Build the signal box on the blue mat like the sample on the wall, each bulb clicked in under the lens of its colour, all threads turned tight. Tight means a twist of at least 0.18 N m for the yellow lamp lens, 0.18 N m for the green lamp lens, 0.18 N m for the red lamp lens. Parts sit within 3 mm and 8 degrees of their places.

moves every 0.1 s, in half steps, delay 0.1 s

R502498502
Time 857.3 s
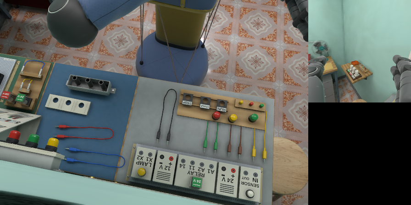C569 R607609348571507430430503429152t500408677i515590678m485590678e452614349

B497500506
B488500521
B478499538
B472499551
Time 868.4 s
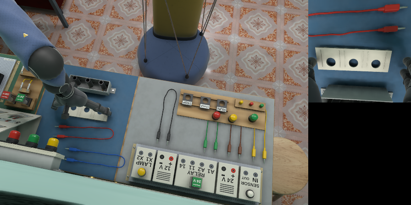C569 R425725330501600500402501519152t500391666i515608667m485608667e360608410

R520484494500498502500
R529494492500496500500
R524506494500496500500
R510516497
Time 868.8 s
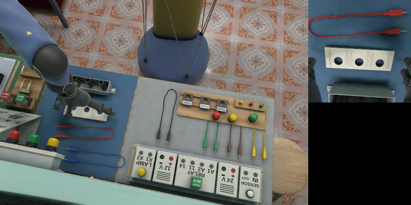C569 R429723328500600500401500517152t500390665i515608667m485608667e362606408

R502522502
R500522502
R502512502
R502502502
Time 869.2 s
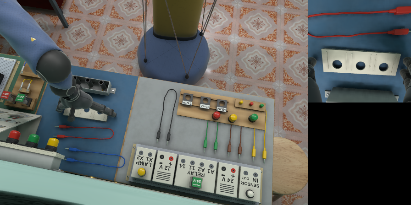C569 R429728328500600500401500516152t500390665i515608667m485608667e362609406

hold
hold
Rt500512508i500491506m500491506
Rt500514510i500487509m500487509
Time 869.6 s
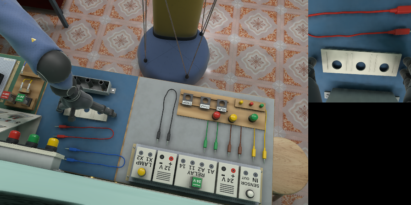C569 R429728328500600500401500516152t500392667i515607668m485607668e362609406

Rt500508505i500488508m500488508
Rt500507504i500495503m500495503
Rt500507503i500499500m500499500
Rt500510505i500497501m500497501
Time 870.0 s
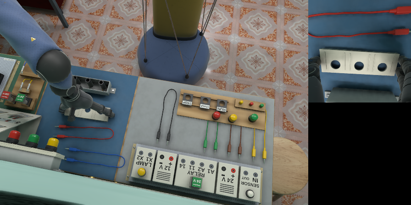C569 R429727328500600500401500516152t500399672i515599673m485599673e362609406

R502496502t500510505i500496502m500496502
R502490502
R500476502i500495502m500495502e502486502
R502460502t500507503i500494503e504472504
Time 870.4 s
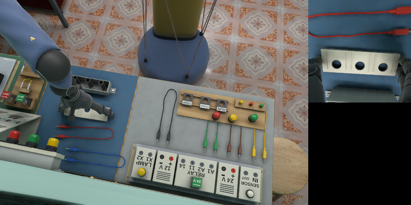C569 R429726328501600500401501516152t500401673i515600673m485600673e362609407

R504446502e510450505
R502440504e509448509
R502446522e498466520
R502462552500502500500
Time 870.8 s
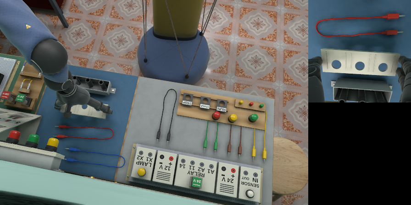C569 R429714330500600500401500516152t500401673i515600673m485600672e363598410

R504478576500504500500
R505486586502504502500
R505492582502504502500t500506503m500494503
R505496568e475506536
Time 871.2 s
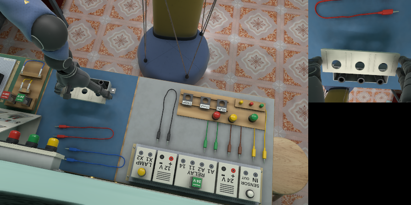C569 R430712344500600499402500519152t500401673i515600673m485600672e358598417

R504500554e480504530
R504502544e484508523
R503502532e485510519
R503498516
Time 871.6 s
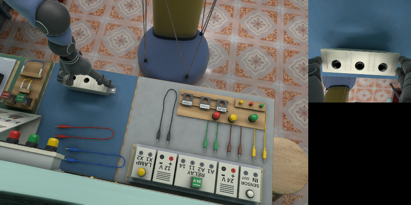C569 R430712355500600499402500520152t500401673i515600673m485599673e353599424

hold
hold
hold
R502502502
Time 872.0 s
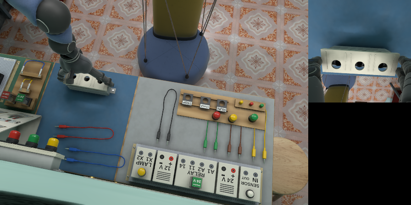C569 R430712356500600500402500520152t500401673i515600673m485599673e353599425

R502510502
R502512502
R502512502500500498500
R502512502
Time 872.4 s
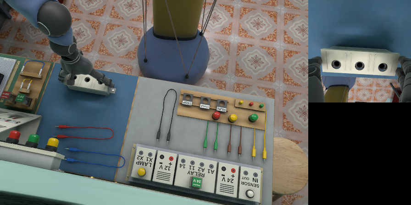C569 R430715356500600500402500520152t500401673i515600673m485599673e353601424

R502512502
R502512502
R502510502
R502506502
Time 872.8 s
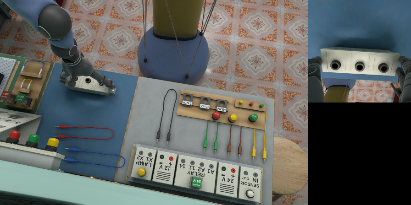C569 R430719356500600500402500519152t500401673i515600673m485599673e352603424

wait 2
Rt500505502i500496502m500495502
Rt500502501i500499501m500498501
Rt500499499i500501499m500501499
R502496502t500498499i500502499m500502499
Rt500497498i500503498m500504498
Rt500496497i500504497m500505497
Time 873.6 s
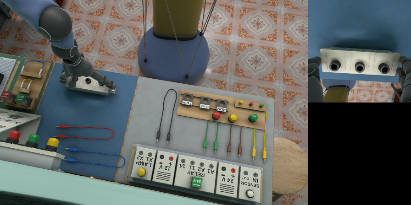C569 R430719356500600500402500520152t500398671i515602672m485602672e352603424

Rt500494495i500505496m500505496
Ri500503498m500502498
Rt500497498i500501499
hold
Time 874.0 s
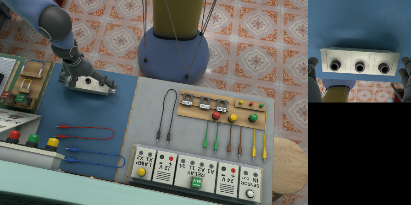C569 R430719356500600500402500520152t500393667i515606669m485605669e352603424

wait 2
R502480502t500501500
R502462502
R510444499496500502500e503474510
R520438498492500503500e511452509
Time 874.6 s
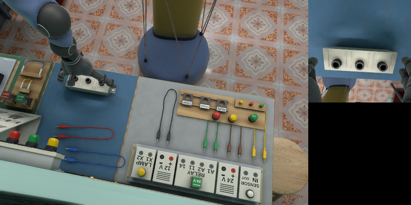C569 R430715356501600500402501520152t500393667i515605669m485605669e352601425

R538450497484500505500e514444505
R554466494476500506500e518460495
R554480496476500506500e515480487
R542486495480498504500e509492489
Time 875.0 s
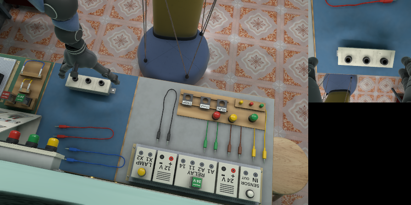C569 R437705355497599489402500520152t500393667i515605669m485605669e356591425

R522492498
R508496501
hold
hold
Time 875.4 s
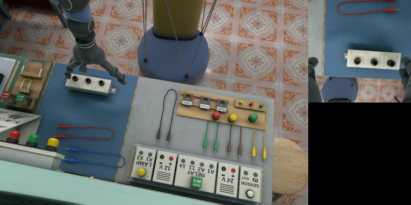C569 R442704354496598480402500519152t500393667i515605669m485605669e358589423

Rt500500501
Rt500504504i500496503m500496503
Rt500509506i500491506m500490506
Rt500513508i500487508m500487508
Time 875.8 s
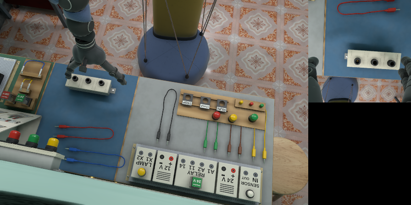C569 R443704354496598480402500519152t500397670i515602671m485602671e358589423

Rt500511507i500488507m500489507
Rt500507504
hold
hold
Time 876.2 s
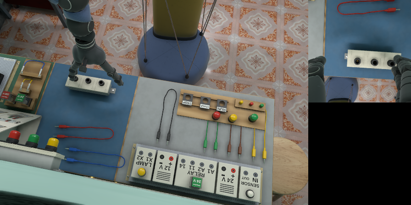C569 R443704354496598480402500519152t500407677i515591678m485592678e358589423

hold
R520490500496508498500t500508500i500492500m500491500
R540482499494516494500t500512500i500488500m500488500
R568478495491526491500t500511500i500489500m500489500
R592478491489534489500t500508499i500490499m500489499e544478448
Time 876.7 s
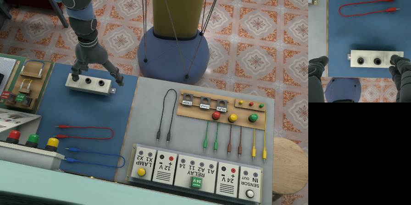C569 R448702353497597478404503527140t500418677i515580679m485581678e361587419

R604482490489538485500t500507500i500489500m500489500e556474441
R607484489489540483500t500506500i500489500m500489500e559476439
R606488490491540483500t500506500i500489500m500488500e561482437
R607494489494540480500t500507500i500489500m500488500e567488434
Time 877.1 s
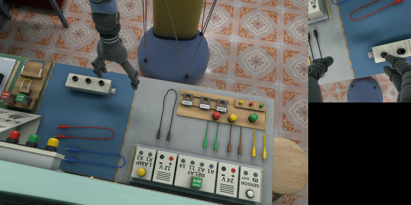C569 R467699351499596471414514549121t500426677i515569678m485569678e372581408

R606504490496540480500t500507500i500489500m500488500e567498432
R606508490498540480500t500508500i500489500m500488500e569504432
R607514489500540480500t500509500i500488500m500488500e573508432
R607514487502538480500t500509500i500488497m500488495e571512438
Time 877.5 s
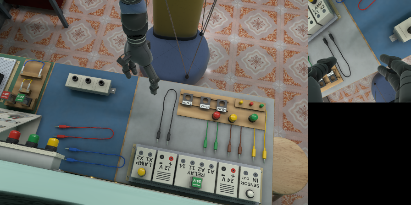C569 R492700348503595469439527575096t500435677i515554678m485553678e394578389

R606514490502538480500t500509500i500488491m500488489e569518440
R606514490502540480500t500509499i500488485m500494492e572520442
R606514490502540480500t500509500i500496493m500496493e574522446
R605516488502538480500t500511493i500497493m500497493e572526450
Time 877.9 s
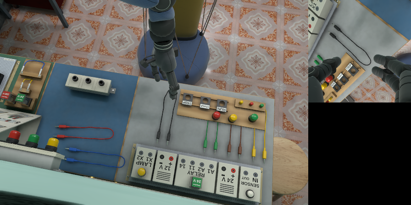C569 R514703345507595469468531589070t500447677i515538667m485540669e412581376

R607516489504540480500t500512488i500499497e574530450
R606514490504540480500t500510489i500500499m500501500e575530454
R602514490504538480500t500504500i500498499m500498499e571530460
R596514490505534482500t500498503i500500499m500499500
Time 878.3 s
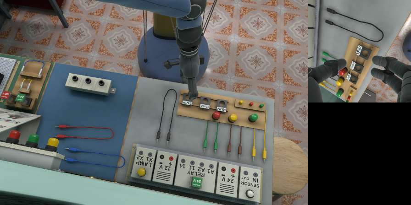C569 R537707343512595470500530595054t500460666i515537664m485538664e430586366

R578510492503528486500t500501497
R556506494501520490500t500502497i500499500
R528502500502510494500t500504497i500498500m500497499
R510500503t500501496i500501500m500500499
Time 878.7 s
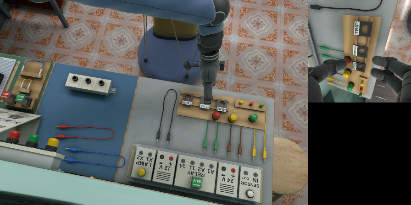C569 R552710341515594470521527594052t500461665i515536663m485536663e439590362

Ri500501500m500501500
hold
hold
hold
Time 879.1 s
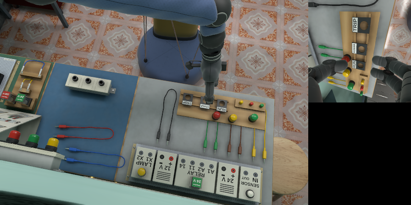C569 R552710341515594470521526594051t500462661i515536663m485536663e439590362

hold
hold
hold
R500498502
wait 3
R500514496510500505500
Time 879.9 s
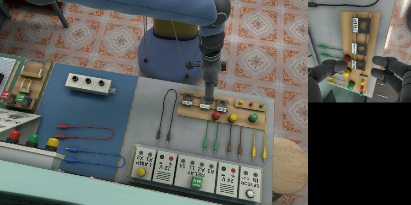C569 R552710341515594470521526594051t500462661i515536663m485536663e439590362

R497532488523500512500
R497542484529500516500
R497542482531502516500e543526483
R497540484527502514500
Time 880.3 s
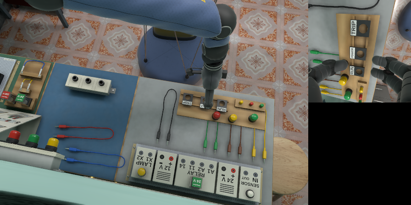C569 R551716339509598484519514597051t500462661i515536663m485536663e443594359

R495538486521500512500
R497534490511500507500
R500526494
R500514500500500500500
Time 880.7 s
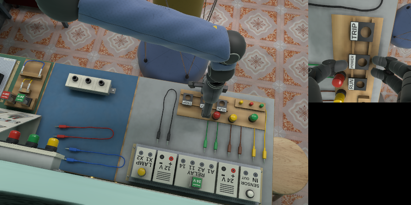C569 R549724336501600500519500598051t500462661i515536663m485536663e450599356

R502504502
hold
hold
Rt500503497i500496497m500496497
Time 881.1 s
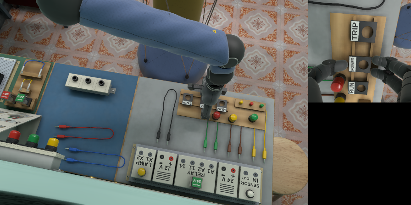C569 R549726336501600500519500598051t500462661i515536663m485536663e450601356

Rt500504497i500495497m500495497
Rt500504498
Ri500496499m500497499
Rt500502500i500495500m500494500
Rt500497501i500499500
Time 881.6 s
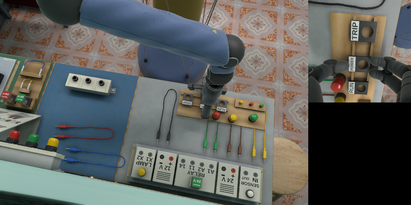C569 R549726336501600500519500598043t500466659i515532660m485532660e450601356

Rt500499501m500500499
Rt500502499i500499499m500500499
R502498502t500504499
R502490502t500503498i500498499m500498499
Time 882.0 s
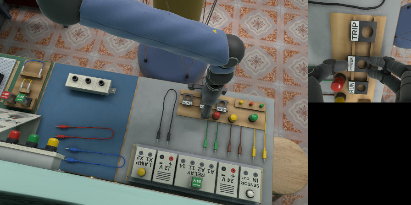C569 R549726336501600500519500598042t500465659i515530660m485530660e450601356

R502480504
R501466508
R495452514496500500500
R469444517488500497500e452460522
